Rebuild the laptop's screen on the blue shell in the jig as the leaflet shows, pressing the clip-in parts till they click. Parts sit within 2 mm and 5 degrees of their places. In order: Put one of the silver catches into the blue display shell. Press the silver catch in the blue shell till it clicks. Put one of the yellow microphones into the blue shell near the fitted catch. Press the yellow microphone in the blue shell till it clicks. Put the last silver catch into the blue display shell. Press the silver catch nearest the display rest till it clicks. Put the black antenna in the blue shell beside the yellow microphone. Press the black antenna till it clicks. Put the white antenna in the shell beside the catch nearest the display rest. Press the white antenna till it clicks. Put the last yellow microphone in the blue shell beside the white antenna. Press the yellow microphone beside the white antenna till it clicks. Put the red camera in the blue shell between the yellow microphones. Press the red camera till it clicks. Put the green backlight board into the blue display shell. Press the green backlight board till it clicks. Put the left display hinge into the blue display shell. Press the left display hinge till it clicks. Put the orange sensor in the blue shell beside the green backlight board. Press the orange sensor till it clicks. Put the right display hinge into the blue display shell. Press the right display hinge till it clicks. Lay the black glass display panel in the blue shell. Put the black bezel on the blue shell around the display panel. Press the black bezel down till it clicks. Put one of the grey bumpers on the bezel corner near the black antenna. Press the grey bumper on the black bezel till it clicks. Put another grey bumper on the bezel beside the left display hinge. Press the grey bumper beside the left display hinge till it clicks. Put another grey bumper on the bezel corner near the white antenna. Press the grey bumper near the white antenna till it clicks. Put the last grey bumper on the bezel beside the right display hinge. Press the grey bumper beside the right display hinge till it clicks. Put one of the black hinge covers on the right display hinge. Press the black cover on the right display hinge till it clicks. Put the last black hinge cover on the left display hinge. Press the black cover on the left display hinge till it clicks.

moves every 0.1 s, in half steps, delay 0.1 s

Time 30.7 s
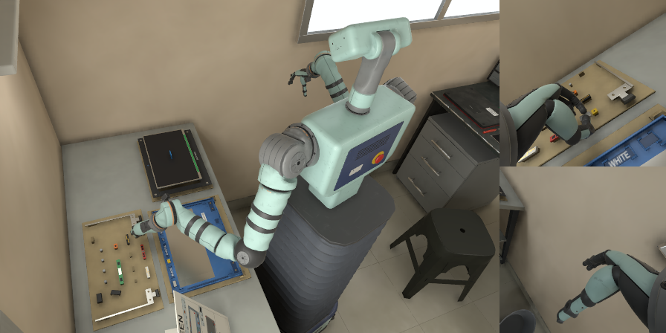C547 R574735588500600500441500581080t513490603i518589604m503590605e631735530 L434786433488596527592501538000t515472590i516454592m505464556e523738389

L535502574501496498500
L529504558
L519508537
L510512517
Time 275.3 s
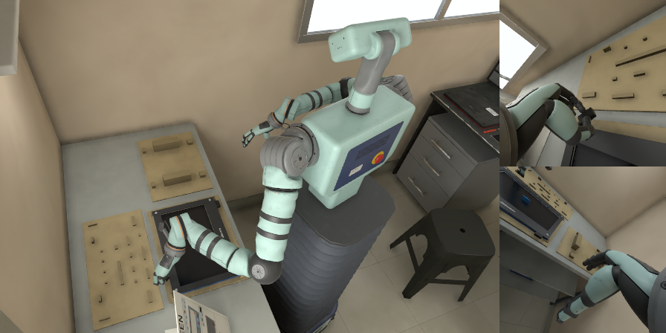C547 R530752513497600500400497493080t513490603i518589604m503589606e617709556 L460785388499600502546499589004t515474590i515451591m506463556e531728371

L607498531503534499500e570458458
L604498532503534499500e563450460
L604498532503534499500e555448463
L605498530502534501500e549446467
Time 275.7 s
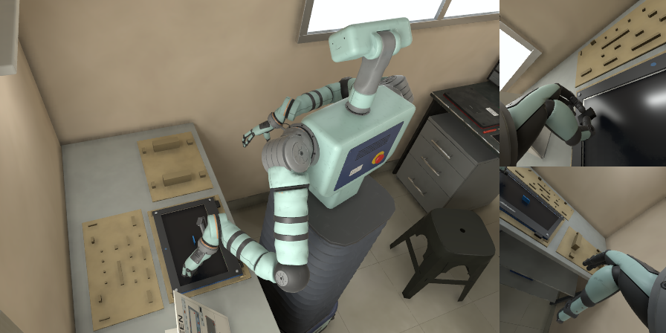C547 R530752513497600500400497493080t513490603i518589604m503589606e617709556 L482785395499600503567499574004t515474590i515451591m506463556e547719362

L605500530504534502500e543448471
L604498532504534500500e535450474
L600498530503534499500e527456479
L593498527503532499500e521460483
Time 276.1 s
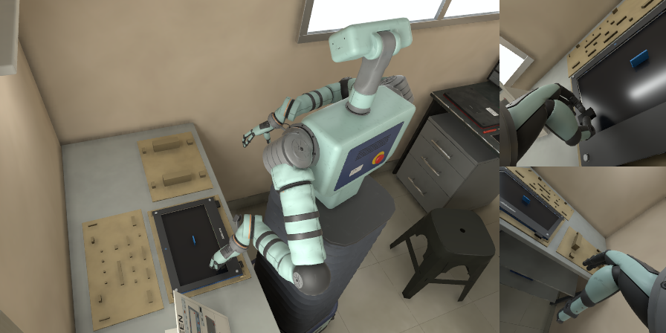C547 R530752512497600500400497493080t513490603i518589604m503589606e617709556 L504785401499600504583499555004t515474590i515451591m506463556e557708355

L574502521503524499500e512472488
L550506515503518499500
L527514507
L514516504
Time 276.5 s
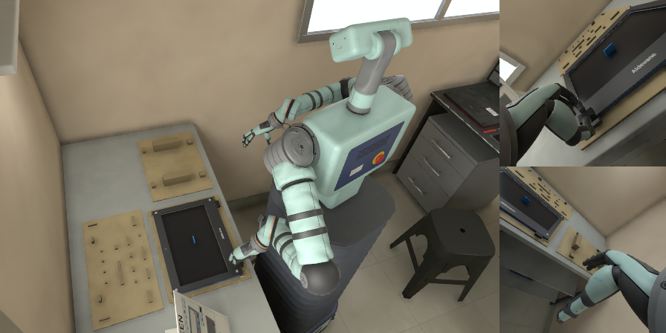C547 R531752513497600500400497493080t513490603i518589604m503589606e617709556 L518786405500600505591498540004t515474590i515451591m506463556e560702353

L506510502
hold
hold
hold
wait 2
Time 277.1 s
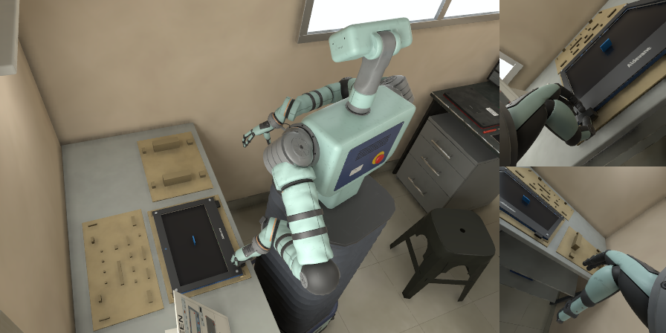C547 R530752512497600500400497493080t513490603i518589604m503589606e617709556 L519789405500600506591498540004t515474590i515451591m506463556e560703353

L497498501
hold
hold
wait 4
L500504500
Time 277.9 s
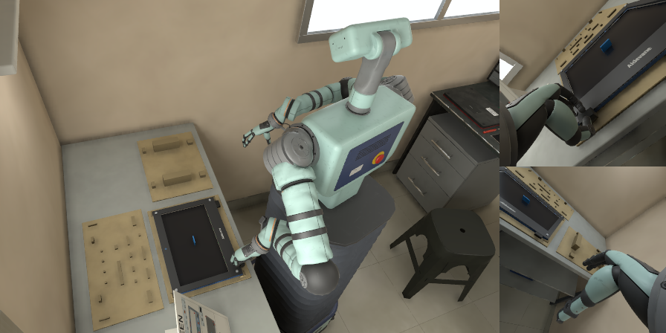C547 R530752512497600500400497493080t513490603i518589604m503589606e617709556 L519789405500600506591498540004t515474590i515451591m506463556e560703354

L500508500
L500508500
L500506500
L500504500t500499500i500501500
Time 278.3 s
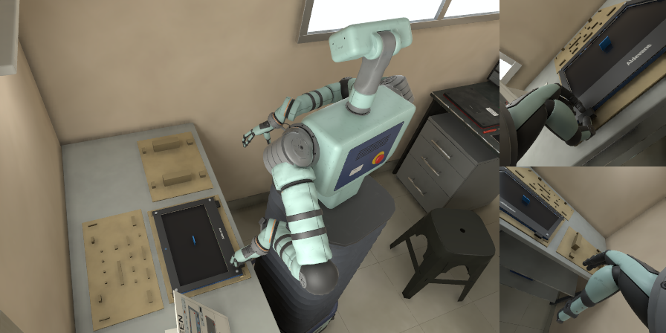C547 R530752513497600500400497493080t513490603i518589604m503589606e617709556 L519791405500600506591498540004t515474590i515451591m506463556e560704354

L500502500t500501500i500499500
Li500498500
Lt500502500i500497500
Lt500503500i500497500
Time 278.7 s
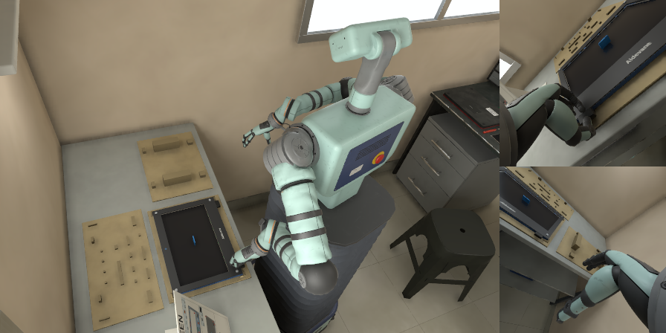C547 R530752512497600500400497493080t513490603i518589604m503589606e617709556 L519791405500600506591498540005t515475590i515450591m506463556e560705354

Lt499503500i499496500
hold
L502488501
L506482502498502499500
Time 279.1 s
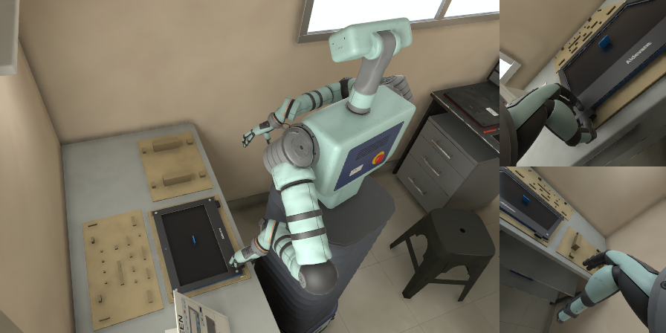C547 R530752513497600500400497493080t513490603i518589604m503589606e617709556 L519791405500600506591498540010t514478590i515446591m506463556e560705354

L519488506494506499500t500499500i500498500m500500503
L530498506488510502500m500500504
L520506504m500500505e504508506
L507510503
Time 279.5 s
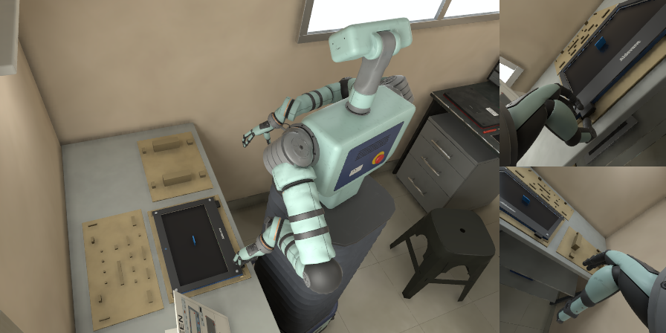C547 R530752512497600500400497493080t513490603i518589604m503589606e617709556 L523790406500600500593500536010t514477590i515445591m506463559e563704355

L500514500m500500502
L500516500
L502516501
L502516501i499499503
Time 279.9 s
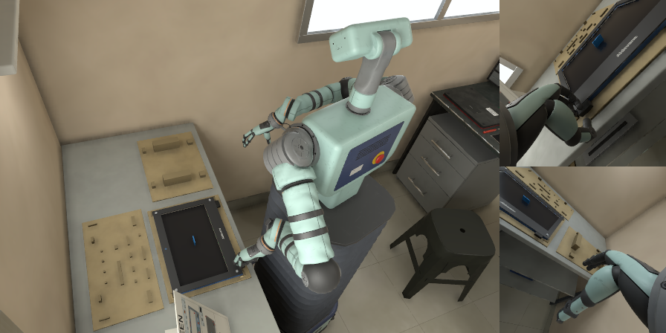C547 R531752513497600500400497493080t513490603i518589604m503589606e617709556 L523792406499600500593501536010t514477590i515445588m506463562e562706356

L502516501i499498505
hold
Li499498506
Li499497507
L502514501
L504502502i498496507
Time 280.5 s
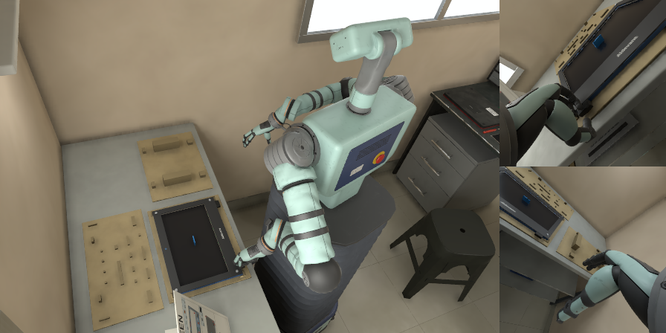C547 R531752513497600500400497493080t513490603i518589604m503589606e617709556 L523792406498600500593502536009t514477590i515446588m506463562e562706356

L503486503i498496507
L499462513e502490494
L495442526t500502500i499495503e509492499
L493440551t499508500i499494497e521514518
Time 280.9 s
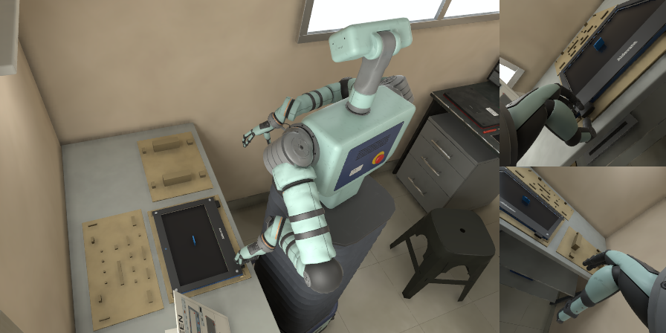C547 R530752512497600500400497493080t513490603i518589604m503589606e617709556 L523786408500600500593500536011t514477590i513442596m506463562e564704355

L491448577t499513501i500490495m500500501e526544542
L490460589t499514504i500487500e527564559
L488468593t499511504e510572568
L489470591e485576565
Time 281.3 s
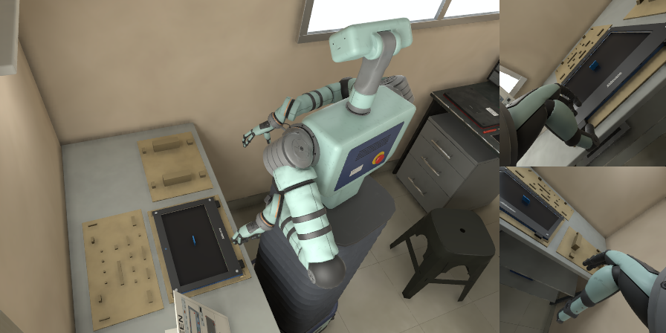C547 R531752513497600500400497493080t513490603i518589604m503589606e617709556 L521776425500600500593500536031t513490593i513430594m506463562e568717367

L488472584e469572563
L490476570e474560561
L493480556e490542554
L496486540
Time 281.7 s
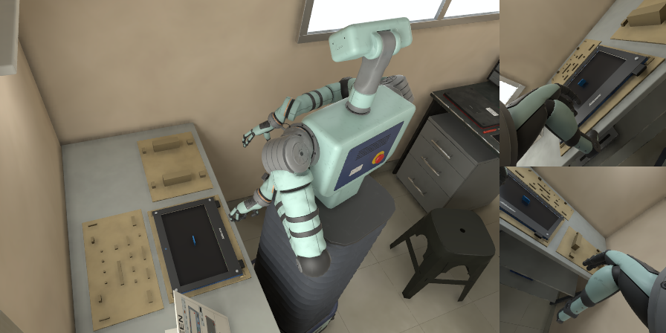C547 R530752513497600500400497493080t513490603i518589604m503589606e617709556 L519771440500600500593500536037t513495595i513427596m506463563e564728377

L498490525
L500494511
hold
hold
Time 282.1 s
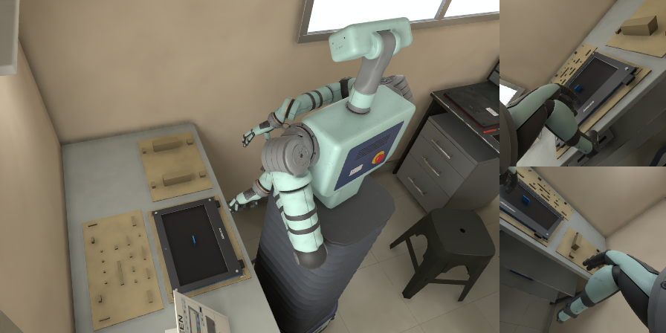C547 R531752513497600500400497493080t513490603i518589604m503589606e617709556 L518769447500600500593500536037t513495595i513427596m506463563e564732384

hold
hold
hold
L501500498
hold
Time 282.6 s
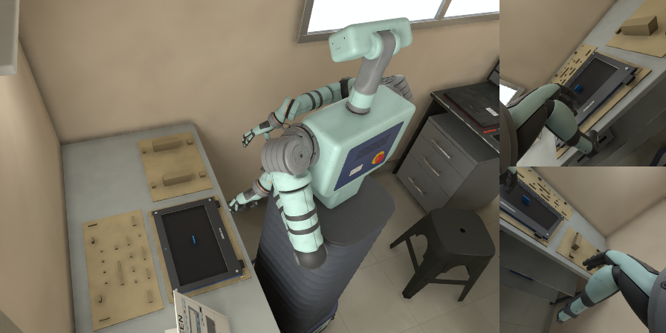C547 R530752513497600500400497493080t513490603i518589604m503589606e617709556 L518769447500600500593500536037t513495595i513427596m506463563e564732384

hold
hold
hold
hold
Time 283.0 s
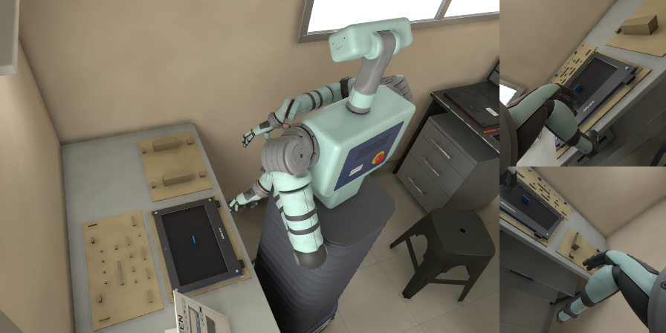C547 R530752513497600500400497493080t513490603i518589604m503589606e617709556 L518770446500600500593500536037t513495595i513427596m506463563e564732384

hold
hold
hold
hold
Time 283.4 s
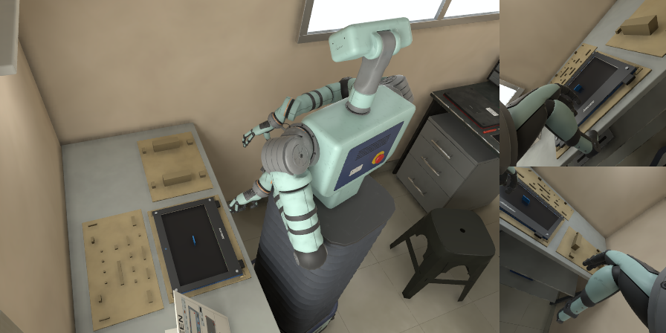C547 R530752513497600500400497493080t513490603i518589604m503589606e617709556 L518770446500600500593500536037t513495595i513427596m506463563e564732384

done
